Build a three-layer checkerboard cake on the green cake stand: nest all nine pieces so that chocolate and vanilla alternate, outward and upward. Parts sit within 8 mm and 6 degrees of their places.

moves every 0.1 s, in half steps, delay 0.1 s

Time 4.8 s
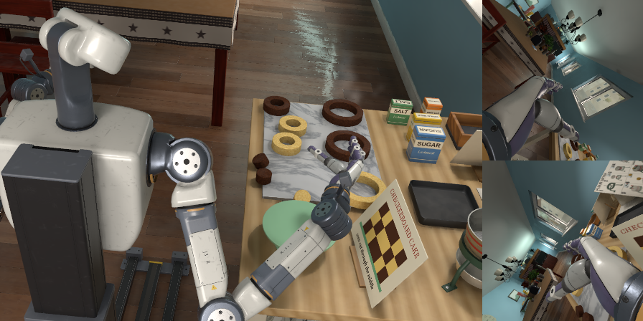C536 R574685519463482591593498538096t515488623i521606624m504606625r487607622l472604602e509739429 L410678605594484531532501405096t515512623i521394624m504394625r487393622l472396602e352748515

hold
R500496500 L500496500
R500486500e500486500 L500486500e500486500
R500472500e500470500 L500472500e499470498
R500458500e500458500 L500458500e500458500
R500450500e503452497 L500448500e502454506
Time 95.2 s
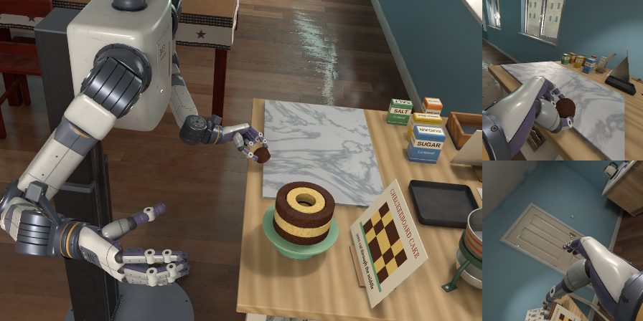C536 R484650400593482533533498406096t515488623i521606624m504606625r487607622l472604602e397704468 L536740588576556467446525419028t515484624i515426626m506457566r490460559l479460553e452701656

L526420424506520516500e545520476
L528424415507520518500e552534457
L530432408507522518500m500499499r500499499l500499499e563542438
L532438404507522518500e572544424
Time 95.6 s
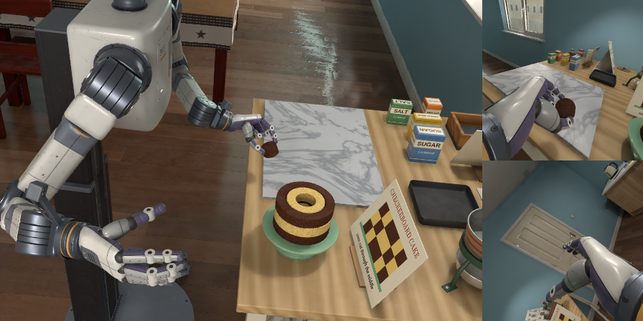C536 R484650400593482533533498406096t515488623i521606624m504606625r487607622l472604602e397704468 L541724573564566460434521428028t515484624i515426626m506457564r490459557l479460551e461705652

L533444402507522518500e579540411
L533450402508522519500t500487499m500499499r499499499l500499500e585532401
L534452397508522519500e590522392
L534454397507522518500e590510389
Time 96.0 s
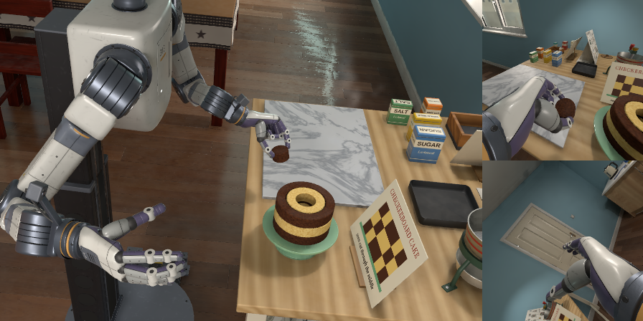C536 R484649400593482533533498406096t515488623i521606624m504606625r487607622l472604602e397704468 L547714553548576455421515440028t515484624i515426626m506455563r490458556l478458551e476713635

L534460397507522518500e586500390
L534468394507520518500e580490390
L536480393507520518500e570482393
L534494391507520518500e556476402
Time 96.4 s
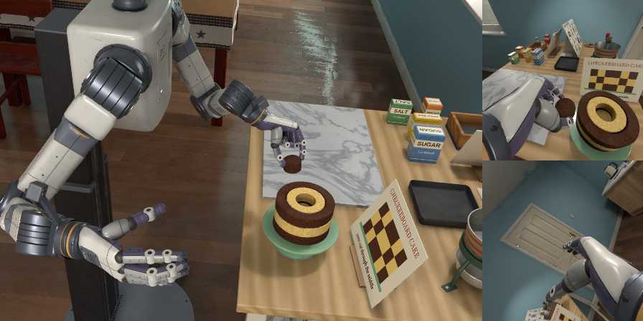C536 R484649400593482533533498406096t515488623i521606624m504606625r487607622l472604602e397704468 L553706531531583453412507453028t515484625i515426626m506455562r490458556l478458551e494714612

L530504408506516513500e541478422
L520510434504510507500
L512512464
L506506485498502501500
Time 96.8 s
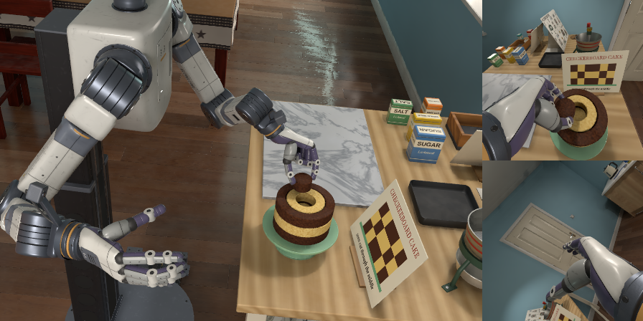C536 R484650400593482533533498406096t515488623i521606624m504606625r487607622l472604602e397704468 L558707515520587454408501462028t515484625i515426626m506455562r490458556l478458551e503710596

L502502496
hold
hold
hold
L504502486
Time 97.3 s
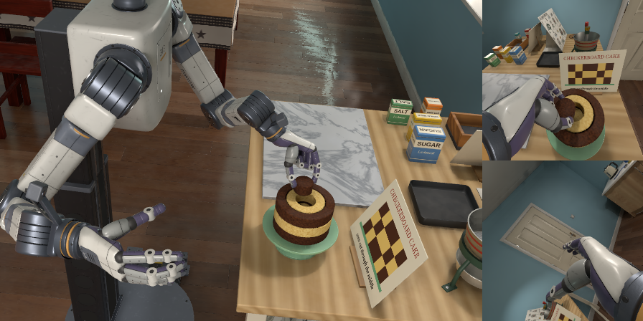C536 R484650400593482533533498406096t515488623i521606624m504606625r487607622l472604602e397704468 L559708513519587454407500463028t515484625i515426626m506455562r490458556l478458551e503709594

L508504472
L510504468
L508508478
L505508488
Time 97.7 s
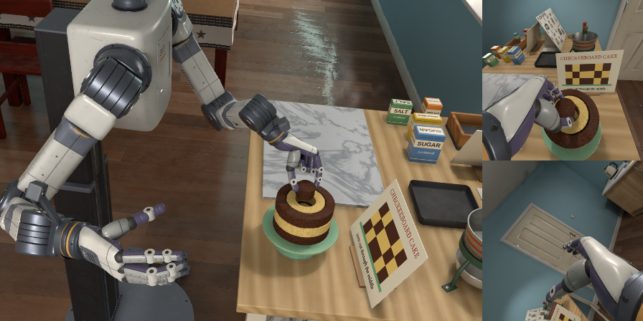C536 R484650400593482533533498406096t515488623i521606624m504606625r487607622l472604602e397704468 L560709509519587454407500463028t515484625i515426626m506455562r490458556l478458551e504709591

L502508496
L500510500
L500514500
L500516500
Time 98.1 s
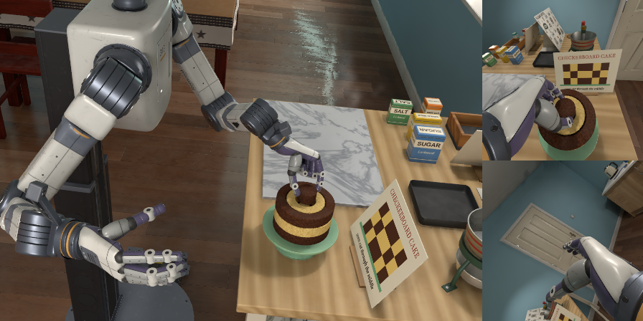C536 R484650400593482533533498406096t515488623i521606624m504606625r487607622l472604602e397704468 L561711507519587454407500463028t515484625i515426626m506455562r490458556l478458551e503709590

L500516500
L500514500
L500512500
hold
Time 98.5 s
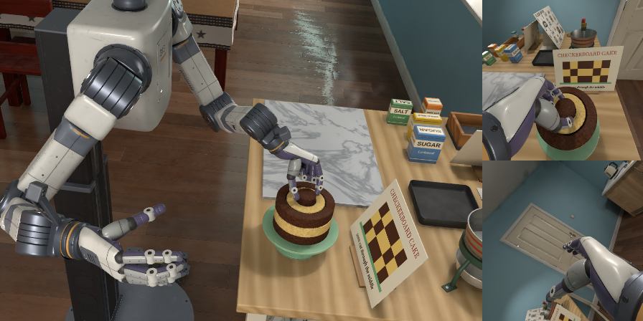C536 R484650400593482533533498406096t515488623i521606624m504606625r487607622l472604602e397704468 L561714507519587454407500463028t515484625i515426626m506455562r490458556l478458551e502710591

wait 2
L500500500t500491498i501509498
L500502500t500497500i500503500
Lt500501500i500499500
L500498500t500503500i500497500
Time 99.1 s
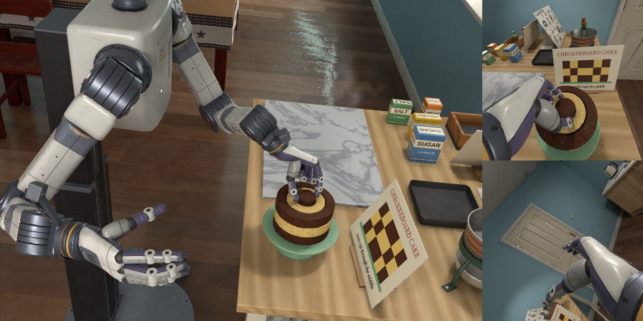C536 R484650400593482533533498406096t515488623i521606624m504606625r487607622l472604602e397704468 L561715507519587454407500463029t514484624i515426625m506455562r490458556l478458551e502710591

L501484502t500505500i500495500e510492500
L501468504t500508500i500490500m500501505r500500503l501502503e516490497
L504450515499496498500t500504500i500493500m500502507r500501504l500501503e519488497
L507436530496494498500t501501500m500501508r500502507l500501504
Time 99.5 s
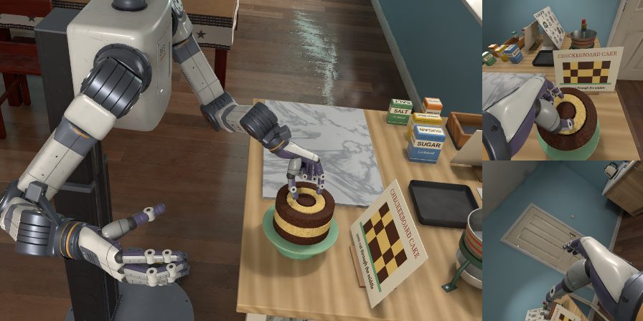C536 R484650400593482533533498406096t515488623i521606624m504606625r487607622l472604602e397704468 L561712508519586454407500462037t514489625i515420626m506455563r490458557l478458551e503709591

L512430549493490498500m500500506r500500504l500501502
L518432563493488498500m500500505r500500504l501502504
L516446557495488497500r500500502
L513462541496492498500r500500502l501501503
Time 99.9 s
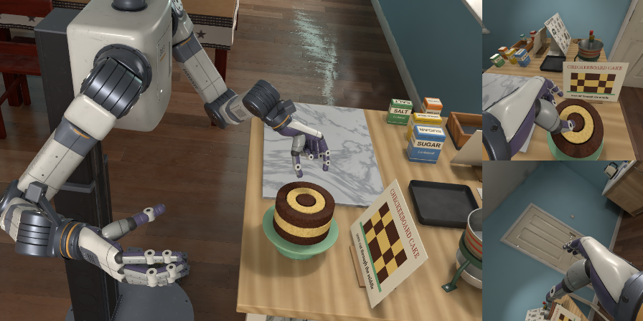C536 R484650400593482533533498406096t515488623i521606624m504606625r487607622l472604602e397704468 L563698516523584452410500457040t515491625i515416626m506457573r490459563l478460556e506707593

L508478522r500500502
L503486510500498500500l500500502
L501492504r500501501
L500496503
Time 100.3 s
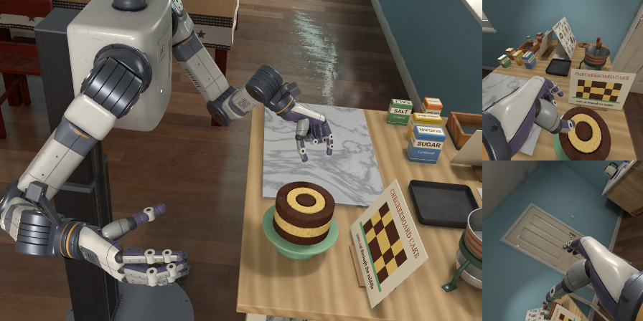C536 R484650400593482533533498406096t515488623i521606624m504606625r487607622l472604602e397704468 L565693522526583451412500453039t515490625i515416626m506457574r490459566l479461559e508706594

hold
hold
hold
hold
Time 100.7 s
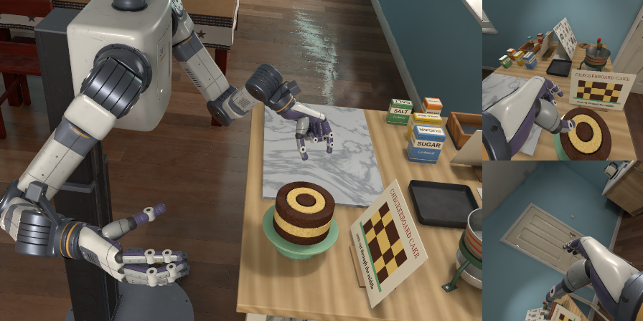C536 R484650400593482533533498406096t515488623i521606624m504606625r487607622l472604602e397704468 L565692523526583451412500453039t515490625i515416626m506457574r490460566l478461560e508706594

hold
hold
hold
hold
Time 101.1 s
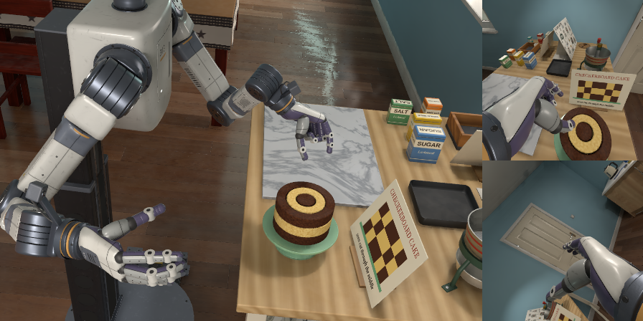C536 R484650400593482533533498406096t515488623i521606624m504606625r487607622l472604602e397704468 L565692523526583451412500453039t515490625i515416626m506457574r490460566l478461560e508706594

hold
hold
hold
hold
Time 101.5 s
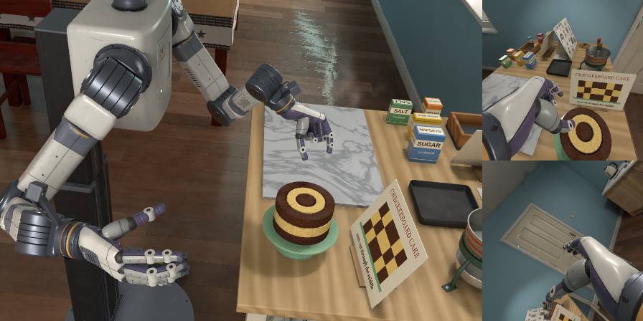C536 R484650400593482533533498406096t515488623i521606624m504606625r487607622l472604602e397704468 L565692523526583451412500453039t515490625i515416626m506457574r490460566l478461560e508706594

done
